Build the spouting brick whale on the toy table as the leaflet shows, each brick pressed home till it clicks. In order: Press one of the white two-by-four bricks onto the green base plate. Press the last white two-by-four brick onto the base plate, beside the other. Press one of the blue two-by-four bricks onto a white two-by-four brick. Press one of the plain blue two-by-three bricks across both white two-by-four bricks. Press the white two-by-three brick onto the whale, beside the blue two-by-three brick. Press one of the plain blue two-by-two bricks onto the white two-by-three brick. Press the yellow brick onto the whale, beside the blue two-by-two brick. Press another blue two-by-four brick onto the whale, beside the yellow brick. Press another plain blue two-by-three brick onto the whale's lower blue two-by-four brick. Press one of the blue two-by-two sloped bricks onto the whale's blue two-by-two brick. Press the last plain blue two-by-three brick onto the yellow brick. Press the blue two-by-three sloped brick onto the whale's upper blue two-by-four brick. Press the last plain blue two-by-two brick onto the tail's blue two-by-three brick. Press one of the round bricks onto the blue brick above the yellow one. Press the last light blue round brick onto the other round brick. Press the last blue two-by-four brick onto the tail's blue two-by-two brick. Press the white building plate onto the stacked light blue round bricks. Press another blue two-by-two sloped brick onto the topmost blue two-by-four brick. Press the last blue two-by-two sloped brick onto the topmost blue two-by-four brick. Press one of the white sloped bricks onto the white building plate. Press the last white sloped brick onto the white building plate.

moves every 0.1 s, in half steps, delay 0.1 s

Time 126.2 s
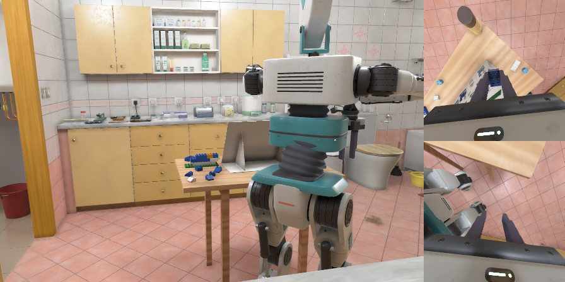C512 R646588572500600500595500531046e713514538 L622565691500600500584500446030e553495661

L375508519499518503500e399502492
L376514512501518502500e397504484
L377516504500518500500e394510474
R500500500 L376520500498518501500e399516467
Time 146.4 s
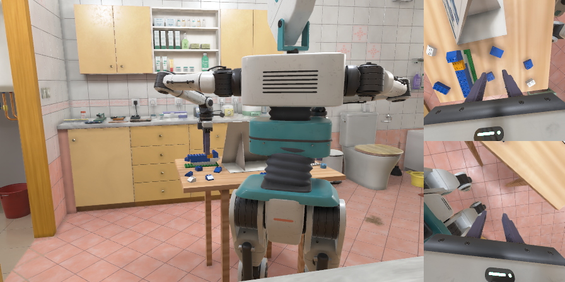C512 R609588563500600500579500561046e683513553 L493597640500600501516501401046e450503587

L533510395
L548512400497502499500
L564514410e500500504
L575516422499502498500e517498531
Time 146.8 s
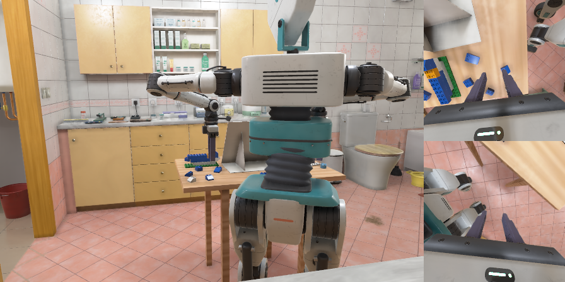C512 R609588563500600500579500561046e683513553 L501599618500600500515501401046e443505578

L589514437e536498558
L597514448497502499500
L603516463497502499500
L607518479
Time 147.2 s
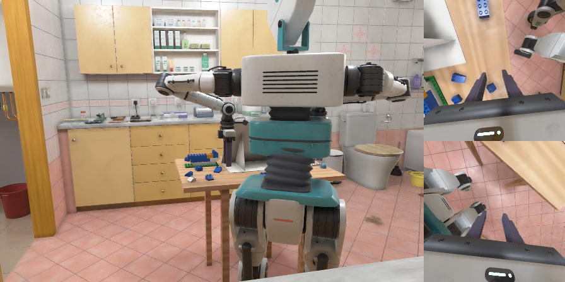C512 R609588563500600500579500561046e683514553 L521602604500600500513500401046e451505589

L609516494
L610516508499502498500e610512574
L608516522
L603516532
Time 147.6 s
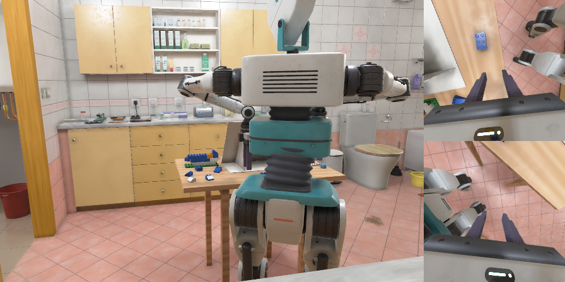C512 R609588563500600500579500561046e683513553 L545606604500600500512500401046e474508608

L590518539502502499500
L575518541
L550516532
L525514520
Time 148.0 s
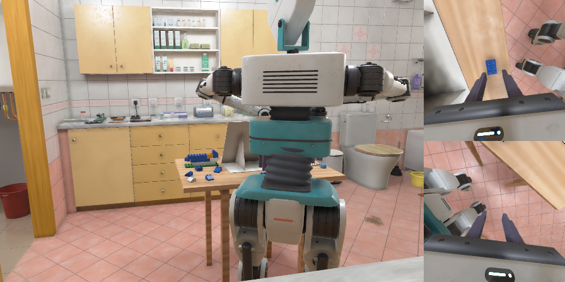C512 R609588563500600500579500561046e683513553 L563610612499600500511500401046e494512615

L509508511
hold
L501500502
hold
L500502500
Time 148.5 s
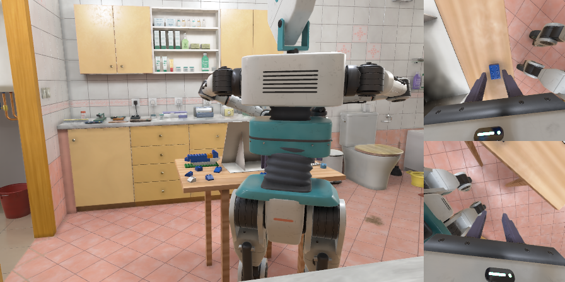C512 R609588563500600500579500561046e683513553 L566611614500600500511500401046e497513616

L499510498500502500500
L500520496
L501528497
L499530498
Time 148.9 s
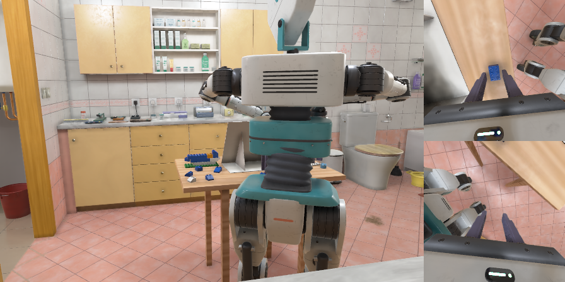C512 R609588563500600500579500561046e683513553 L566614613500600500510500401046e498514616

L498524501
L500518500e504506500
Le505498502
hold
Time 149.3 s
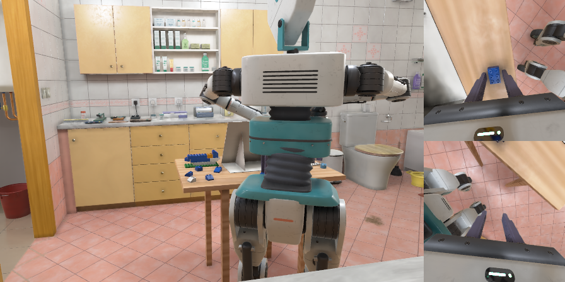C512 R609588563500600500579500561046e683513553 L565619613500600500510500401046e499517615

hold
L500500500500500500460
L500500500500500500460
L500500500500500500460
L500500500500500500464
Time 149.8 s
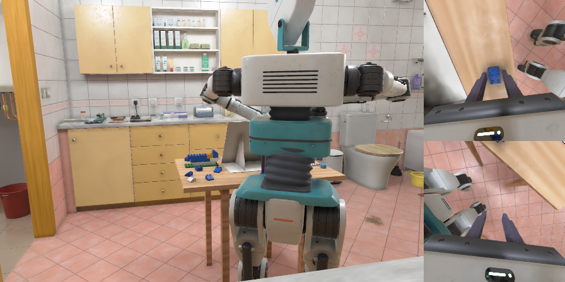C512 R609588563500600500579500561046e683513553 L566619613500600500510500401035e499517616

L500498500
L500488500
L500474500
L496450497
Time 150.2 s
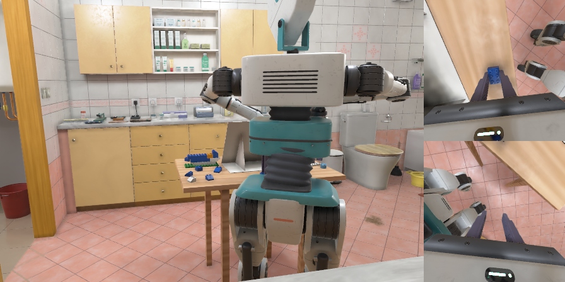C512 R609588563500600500579500561046e683513553 L566618613500600500510500401030e499516616

L489428497
L474414494
Re500500500 L457412489498498501500e443446488
Re500500500 L440416490e428448478
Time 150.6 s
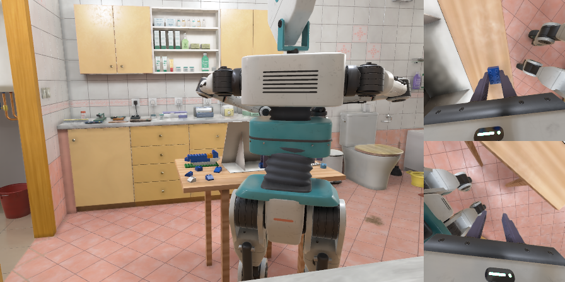C512 R609588563500600500579500561046e683513553 L563604612500600501510501401030e493509615

L426426491e418460468
L416436496498498501500e407468456
L410444502e408476446
L406454511e408486437
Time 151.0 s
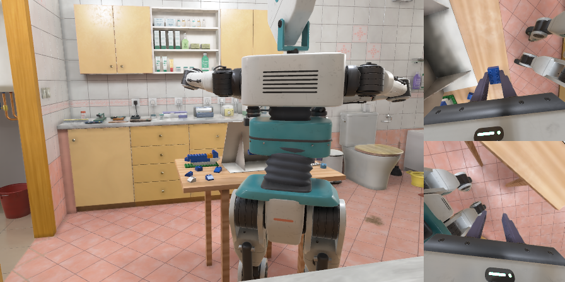C512 R609588563500600500579500561046e683513553 L547587611501600500512500401030e474499608

L403462519499498503500e411496430
L403468531e425500432
L403476540499498503500e439504435
L408484553
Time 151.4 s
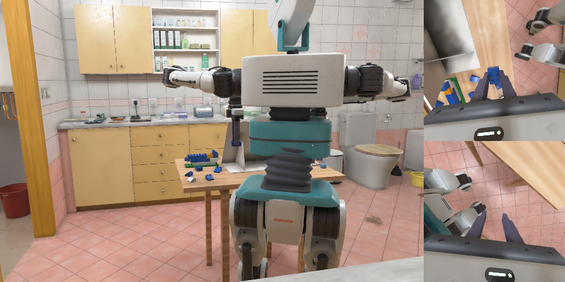C512 R609588563500600500579500561046e683514553 L526578615501600500513500401030e455498593

L414490564
L423496575501498502500
L431502582
L441510588501498502500
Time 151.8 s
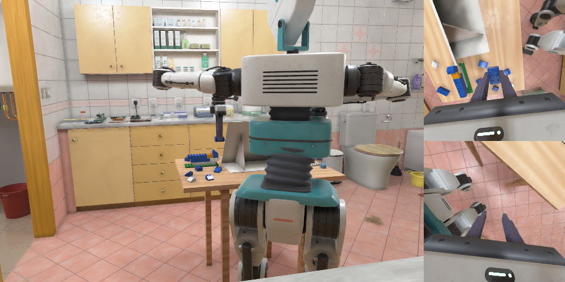C512 R609588563500600500579500561046e683514553 L508575629501600499514499401030e448500584

L451514593
L463522598503498501500
L472530602503498501500e545494553
L483538601
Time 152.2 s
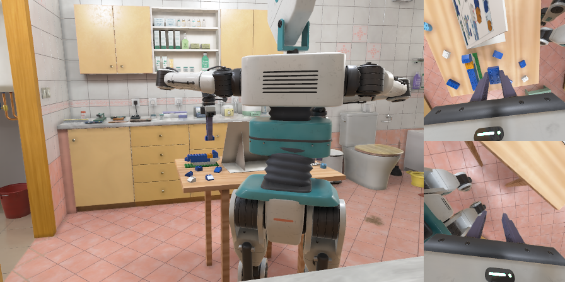C512 R609588563500600500579500561046e683514553 L496578649501600499515499401030e452500590

L492544596
L501554580503498501500
L506556561
L506548536
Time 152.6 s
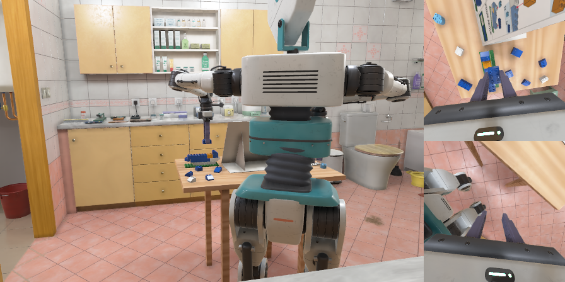C512 R609588563500600500579500561046e683513553 L494588669501600498516498401030e465502602

L504534516
L503516505503500501500
hold
L502500499
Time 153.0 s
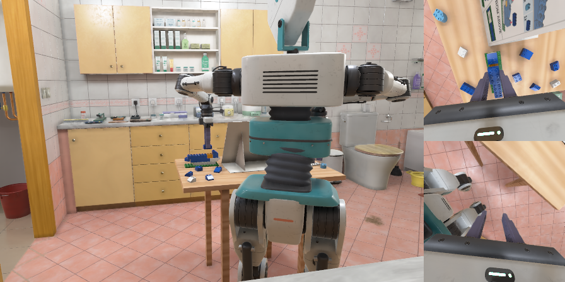C512 R609588563500600500579500561046e683513553 L495595674500600500517500401030e470506606

hold
L500502500
L502512499
L503524498
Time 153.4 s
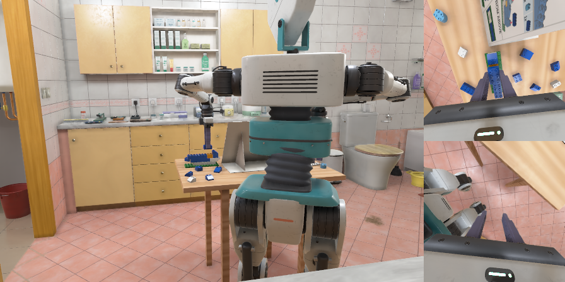C512 R609588563500600500579500561046e683513553 L495595674500600500517500401030e470506606

L503528501
L503524501
L503520501
L500518500
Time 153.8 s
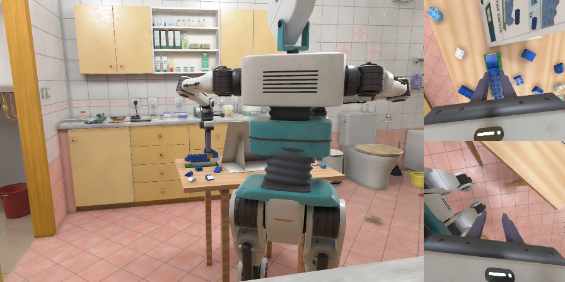C512 R609588563500600500579500561046e683513553 L495601673500600500517500401030e471508607

L500516500
L501514497
L502520495498500501500
L502524495e506506503
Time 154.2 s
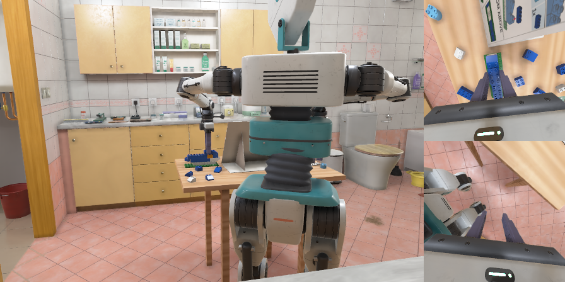C512 R609588562500600500579500561046e683513553 L495603674500600501517501401030e472510607

Le507504505
hold
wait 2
L501510497
L500502500500500500516
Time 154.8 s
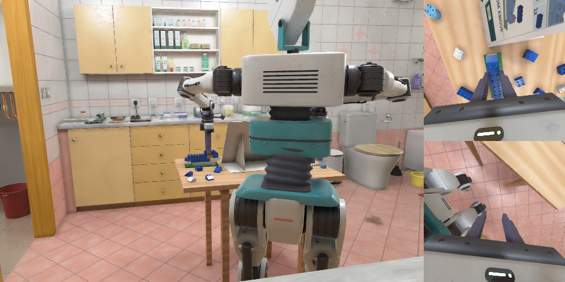C512 R609588562500600500579500561046e683513553 L495603674500600500517500401030e473509607

L500500500
hold
hold
hold
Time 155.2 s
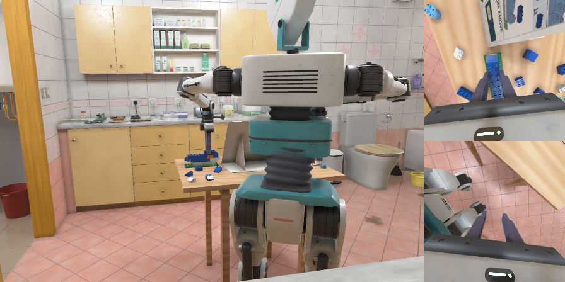C512 R609588563500600500579500561046e683513553 L495603674500600500517500401032e472509607

hold
L500498500
L500488500
L499476498
L495470496
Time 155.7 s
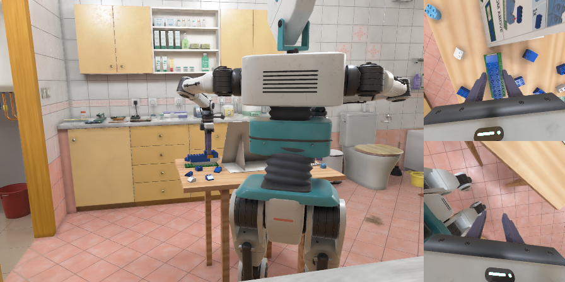C512 R609588563500600500579500561046e683513553 L495602674500600500517500401046e472509607

L489472488500498500500
L480478468501488497500
L474486448500476496500
L474494428502460492500
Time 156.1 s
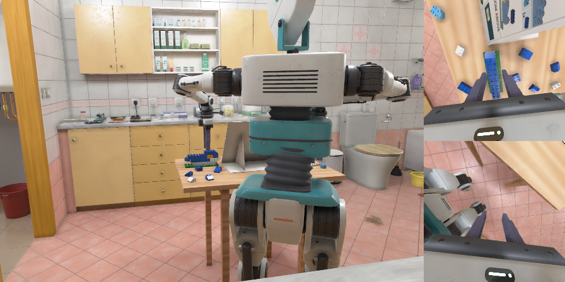C512 R609588563500600500579500561046e683513553 L493596670500600501521501402046e466506603

L488504413503448489500e422490425
L514514410505440488500e435494428
L540524416507436487500
L562536431508436489500
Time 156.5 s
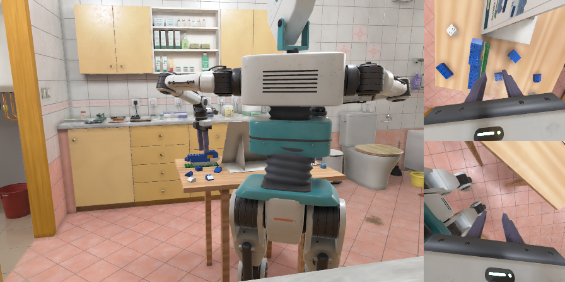C512 R609588563500600500579500561046e683513553 L491597653506600506555501416046e450504588

L573544450508440489500
L563546470507448492500
L545544486506458494500
L525536495504472495500
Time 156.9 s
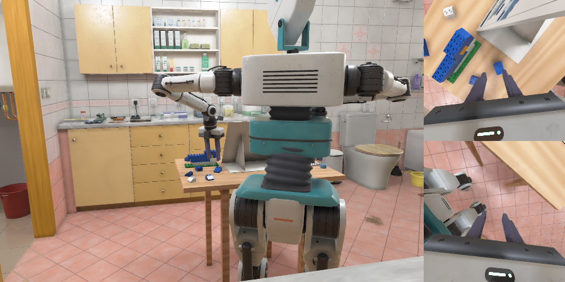C512 R609588563500600500579500561046e683513553 L504606641509598516585501448046e448506585

L511524499503484496500
L502512499501492497500
hold
L500500500
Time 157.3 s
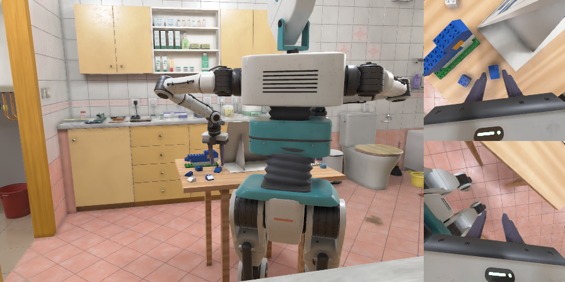C512 R609588563500600500579500561046e683513553 L507611640509598519592500461046e450508587

hold
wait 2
L501510502
L500520504501498502500
L501526506
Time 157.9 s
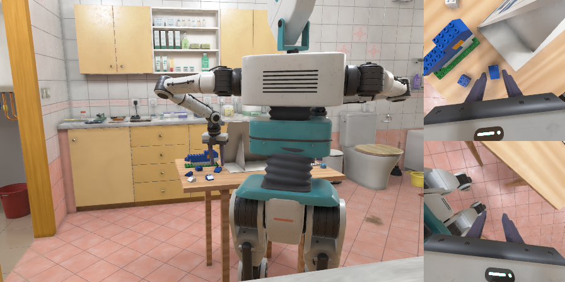C512 R609588563500600500579500561046e683513553 L508612640509598519592499461046e450509588

L501528506
L502524503e513502516
L501516502500500500460
L501506502500500500460
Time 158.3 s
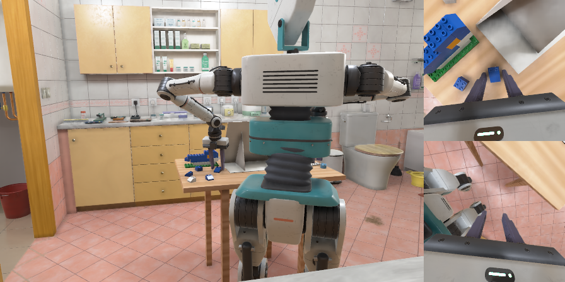C512 R609588563500600500579500561046e683513553 L508618642508598520593500462046e453510591

L500502500500500500460
hold
L500500500500500500464
hold
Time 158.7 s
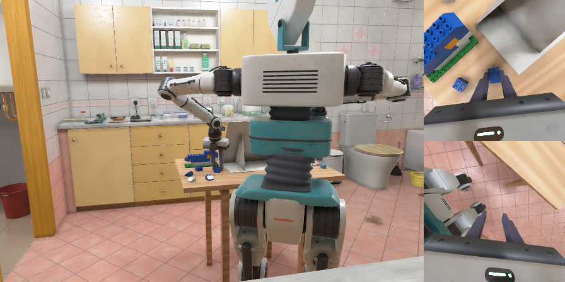C512 R609588563500600500579500561046e683513553 L508619642508598520593500462030e453510591

L500498500
L500488500
L498478501
L493472499
L485468497500502500500
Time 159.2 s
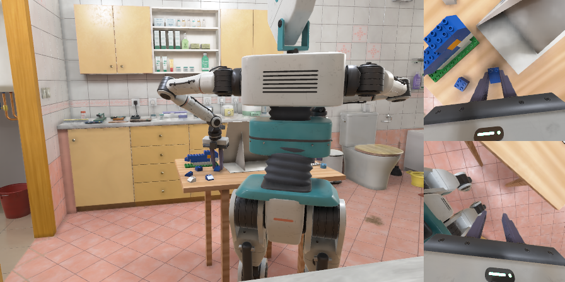C512 R609588563500600500579500561046e683513553 L508616642508598520593500462030e452509591

L467468498500512500500
L448468501498524501500
L430458514497540499500
L421450528500552500500
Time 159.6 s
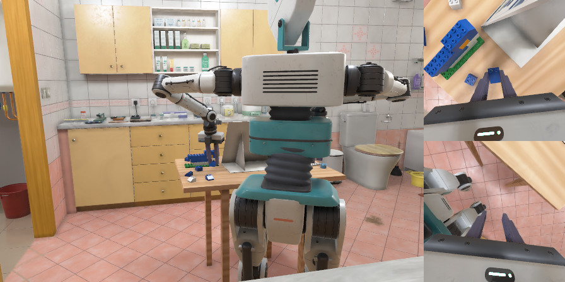C512 R609588563500600500579500561046e683513553 L501609642509598519589500454030e447507584

L428444547500562500500
L436444563499566503500
L455450580499566503500
L473462588501562502500
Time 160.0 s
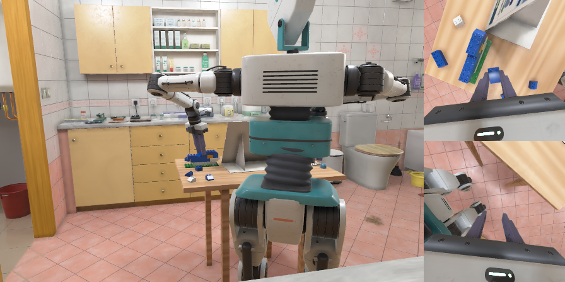C512 R609588563500600500579500561046e683513553 L485597652517598512561499420030e444505579

L493480582503552501500e555496575
L505500566503542501500e558502571
L507512542501528502500
L505516522501516502500
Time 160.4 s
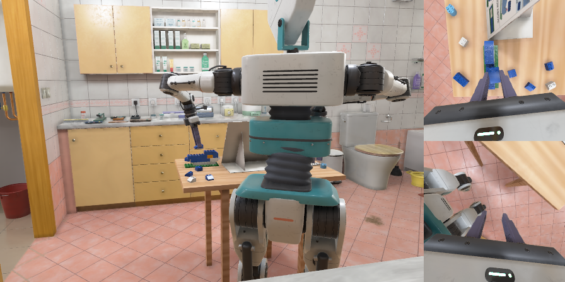C512 R609588563500600500579500561046e683513553 L483592669521598505525499403030e456505595

L500510509503508501500
L499504503
hold
hold
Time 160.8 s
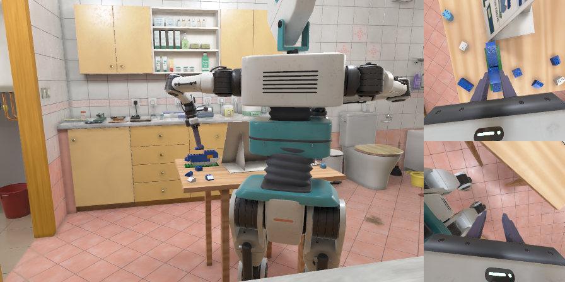C512 R609588563500600500579500561046e683514553 L483594672521598504517500401030e460506598

L500512500
L500524500500502500500
L503528501
L503524501
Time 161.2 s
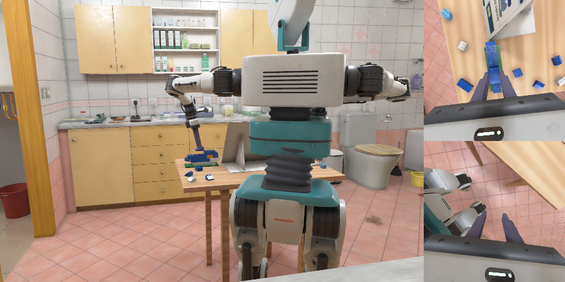C512 R609588563500600500579500561046e683514553 L484597672521598504516500401030e460507598

L502520499
L500518500
L500516500
L501514497
